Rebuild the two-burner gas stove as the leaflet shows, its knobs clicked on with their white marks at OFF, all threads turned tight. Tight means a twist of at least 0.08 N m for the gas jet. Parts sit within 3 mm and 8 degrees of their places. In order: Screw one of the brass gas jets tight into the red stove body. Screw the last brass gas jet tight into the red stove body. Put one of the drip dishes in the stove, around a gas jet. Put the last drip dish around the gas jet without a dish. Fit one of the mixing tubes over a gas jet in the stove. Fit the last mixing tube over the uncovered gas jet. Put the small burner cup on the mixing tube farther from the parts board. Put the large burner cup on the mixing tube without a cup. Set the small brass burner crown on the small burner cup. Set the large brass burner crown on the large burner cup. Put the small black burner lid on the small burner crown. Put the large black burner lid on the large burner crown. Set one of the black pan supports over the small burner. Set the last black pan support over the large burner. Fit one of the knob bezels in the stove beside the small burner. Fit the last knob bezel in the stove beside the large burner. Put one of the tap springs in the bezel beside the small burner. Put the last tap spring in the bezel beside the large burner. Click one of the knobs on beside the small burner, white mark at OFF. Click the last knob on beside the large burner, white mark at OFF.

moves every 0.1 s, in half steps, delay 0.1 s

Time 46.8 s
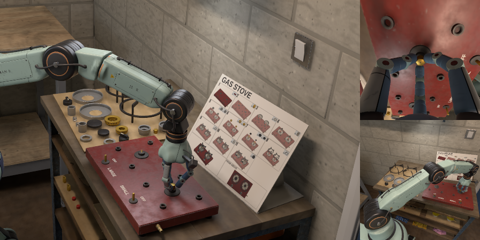C527 R510725590500600499402500481019t500483646i516509646m485508646e430646619

R500500500500398500500
R498500501500396500500m499501500
R500500500500398500500
R500500500500398500500i500500501
R500500500500398500500
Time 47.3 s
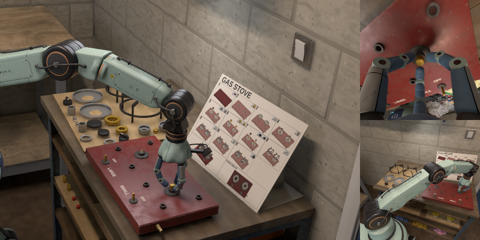C527 R510725590500600499460499408025t500480647i518511646m482510646e430645619

R500500500500396500500
R500500500500398500500
R500500500500398500500
R500500500500396500500
R500500500500398500500
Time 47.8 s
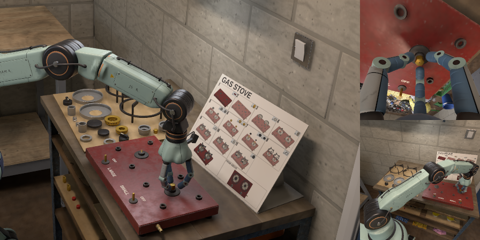C527 R510725590501600499554499416025t500480647i518511647m482510646e430645619

R500500500500398500500
R500500500498398501500
R499500498498396501500
R500500500500398500500
R500500500500396500500
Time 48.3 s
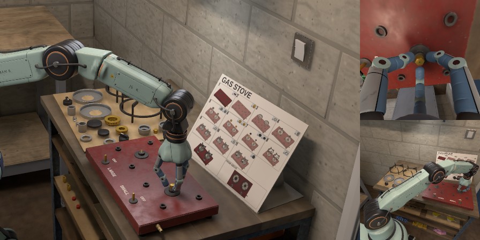C527 R510725590501600499600499498025t500480647i518511647m482510646e430645619

R500500500500396500500
R500500500500396500500
R500500500498396501500
R500500500498398501500
R500500500500396500500
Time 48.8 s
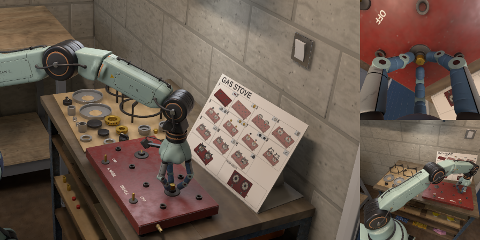C527 R510725590500600499556501583025t500480647i518511647m482510646e430646619

R500500500500398500500
R500500500500396500500
R500500500500398500500
R500500500500404500500
R500500500500440500500
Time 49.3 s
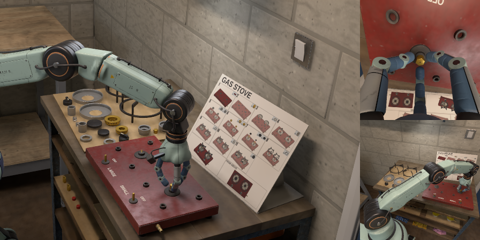C527 R510725590500600500464500593025t500480647i518511647m482510646e430646618

hold
hold
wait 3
R500502500
hold
hold
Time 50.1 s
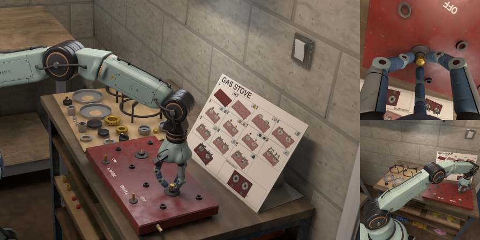C527 R510725590500600499457500590025t500480647i518511647m482510646e430646618

hold
R500500500500502500500t500505500i495497500m504498500
R500500500500504500500
R500500500500506500500t500506500i495497500m504498500
R500500500500510500500t500506500i495497499m504497500
R500500500500522500500t500506500i495497499m504497500
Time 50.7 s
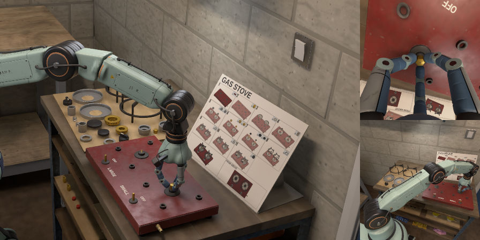C527 R510725590500600499460500592015t500486647i513508647m486508647e430646618

R501500502500538500500t500500499i499499499m504497500
R501500502500566500500t500505497i494496497m505497497
R500500500500590500500t500512493i485492491m512493492
R500500500500602500500t500519490i477489486m518489487
R500500500500602500500t500519490i476488485m519488487
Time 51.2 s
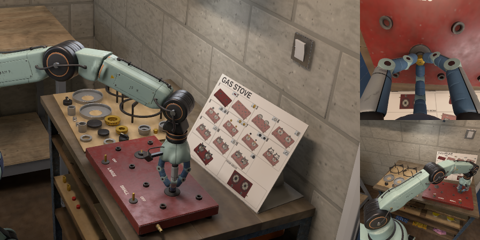C527 R510725590500600499518501598011t500487647i513506647m489507646e430646618

R501498502500602500500i477488485
R501498502500602500500
R501498502500602500500
R501498502500602500500
R501498502500604500500
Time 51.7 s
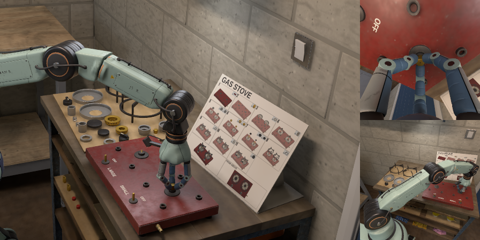C527 R510725590500600499592501540010t500488647i512506647m489507646e430646619

R501498502502604499500
R501498502500602497500
R503498500500602500500
R503498500500600500500
R503498500500602500500
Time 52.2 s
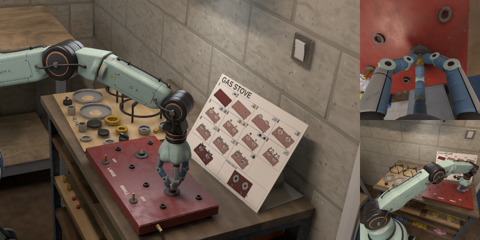C527 R510725590500600500584500446010t500487647i511506646m489506646e430646618

R503498500500604500500
R502498499499602498500
R502498499499604498500
R502498499500598500500
R502498499500584500500
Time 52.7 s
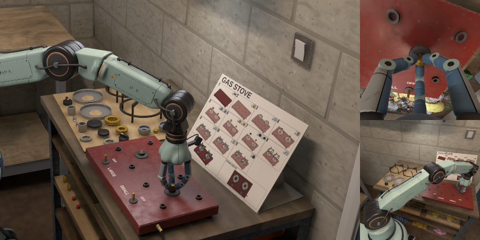C527 R510725590500600499502499400010t500487647i511506646m489506646e430646618

R502498499500570500500
R502498499499556498500
R502498499499546498500i477490486m518485487
R502498499500534500500
R502498499500524500500i476492485m516484487
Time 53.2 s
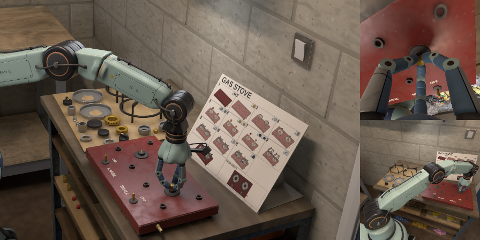C527 R510725590500600499448499415010t500488647i513504647m490509646e430646619

R503498497500514500500
hold
Ri475493485m515482487
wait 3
Rt501518490i474494485m515481487
hold
hold
Rt501515492i479493488m514486489
Rt500506498i491498497m505494497
Rt500499500i501500500m499500500
Rt500497500i502502500m497501500
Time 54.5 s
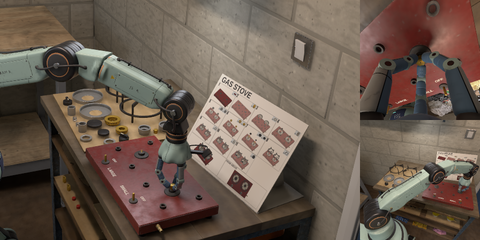C527 R510725590500600500441499419012t500487647i514505647m490509646e430646618

Rt500496499i504502499m496502499
Rt500492499i506505499m493502499
Rt500494500i504504500m493501500
Ri502503500m496500501
Ri500502500
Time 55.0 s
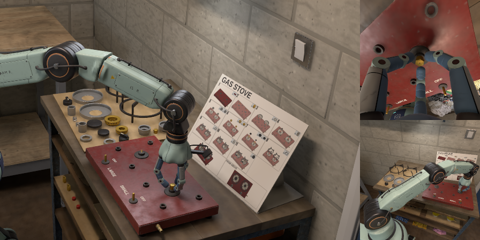C527 R511725590500600499441499419027t500478647i519509647m481512646e430646618

hold
Rt500501500
Rm500499500
hold
R498498501
R500484503
R500468506
R495460531500498500500
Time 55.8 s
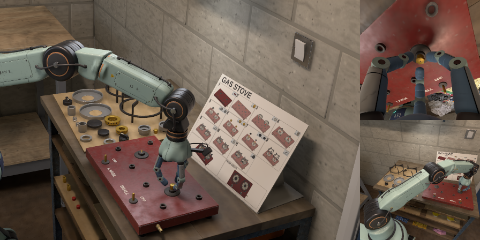C527 R510722590500600499441499419027t500479647i518511646m481511647e429645619

R490462562500496500500
R488470587500492500500
R486480600500486500500
R484488607500480500500
R484492607500474500500
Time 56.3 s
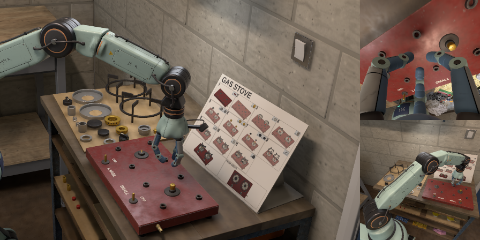C527 R507715614501600499450499413027t500479647i518511646m481511647e425630632

R486496605500472500500
R484498604501472502500
R484500607501470502500
R486500605500470500500
R485500608500470500500
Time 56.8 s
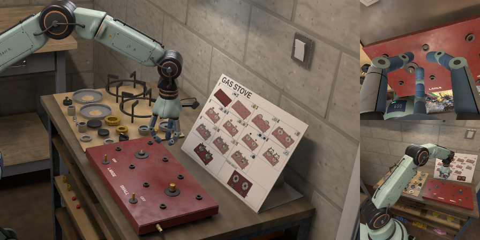C527 R503714643501600499476499403027t500479647i518511646m481511647e421623646

R486500605501472502500
R484502604501472502500
R484506604502470499500
R486512605502470499500
R486518605501472502500
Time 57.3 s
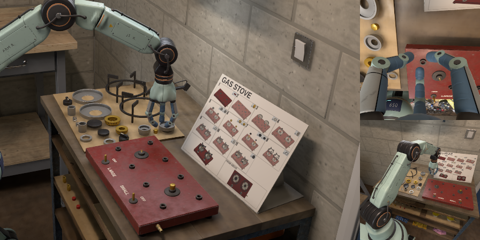C527 R499716673501600499504499400027t500479647i518511646m481511647e419622659

R486530597501474502500
R488542587501478502500
R490554567500484500500
R494560545502490499500
R497554521
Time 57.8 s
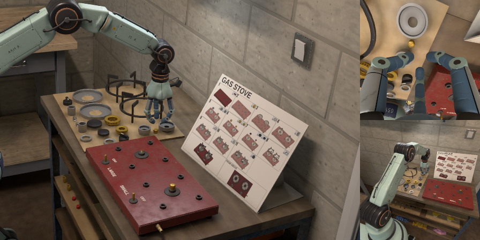C527 R496728694500600499523499403027t500479647i518511646m481511647e421630670

R500542506502498499500
R500522500
R500506500500500500500
hold
R500500500
Rt500491500i495497501m505497501
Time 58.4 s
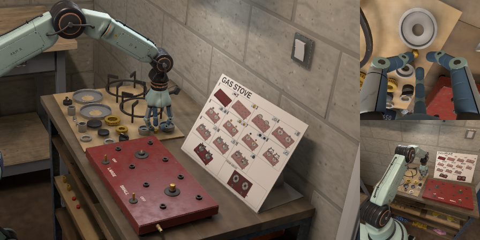C527 R496734695501600499523499403027t500479647i518511646m481511647e422632670

Rt500492500
Rt500491500
Rt500494499i495497500m505497500
Rt500496500i495497500m506497500
Ri494497499m506497499
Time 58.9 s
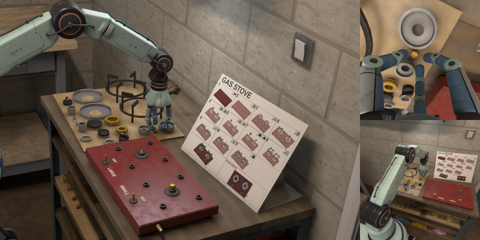C527 R496734695501600499523499403024t500467646i512507648m488507648e422632670

Rt500499500i495497499m505497499
hold
hold
hold
R499510498500506500500
R497520497500510500500
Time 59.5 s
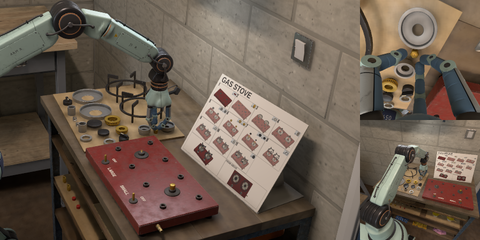C527 R496734695501600499523499403018t500466646i507504647m492504647e422633670

R499524498
R500522500500502500500
R500514500
hold
hold
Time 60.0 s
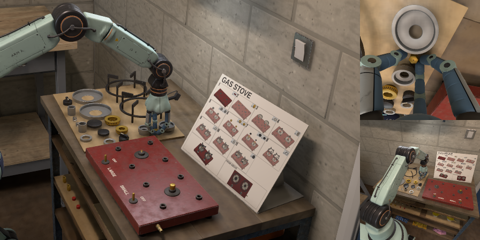C527 R496739695501600499519499402018t500466646i507504647m492504647e423635671

Rt500505500i496498499m504498499
hold
Rt500505500
Rt500505500i497499499
Rt500505500
Rt500501500i498500499
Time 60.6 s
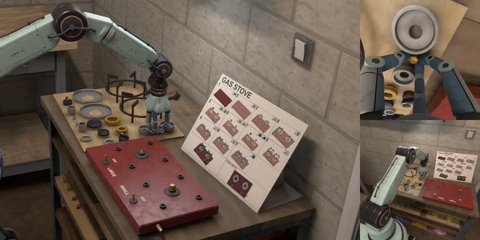C527 R496739695501600499519499402012t500473647i506503647m493503647e423635671

Rt500503499i493497496m508497496
Rt500508496i488494492m513493492
Rt500511496i484492490m516492490
hold
hold
